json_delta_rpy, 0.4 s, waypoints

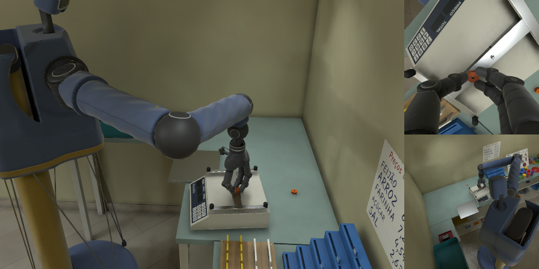R 577 -535 125, 0 0 -100, 96 28 0, 12, tips 0 -18 176, 15 16 177, -15 16 177. Base. Camera -79 -1553 1048, 39 78 -49, 89 -45 -1

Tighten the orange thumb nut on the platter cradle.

{"arm": {"position": {"x": 1.1, "y": 0.5, "z": 0.2}, "rotation": {"roll": 0.1, "pitch": -0.4, "yaw": -15.1}, "grip": 0.00, "thumb": {"thumb_x": 0.0, "thumb_y": 15.2, "thumb_z": -6.6}, "index": {"index_x": 0.0, "index_y": -10.3, "index_z": -3.8}, "middle": {"middle_x": 0.0, "middle_y": -9.0, "middle_z": -3.1}}, "base": {"forward": 0.1, "left": 0.0, "turn_left": 0.0}}
